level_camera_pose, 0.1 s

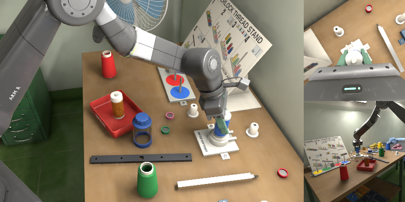R 215 622 567, 39 91 -11, -27 0 -96, 39. Base. Camera 703, 0 68 73, 100 1 0
R554655392539591489473500404039 B500500500

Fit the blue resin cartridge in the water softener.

R554657392539591489473500404028
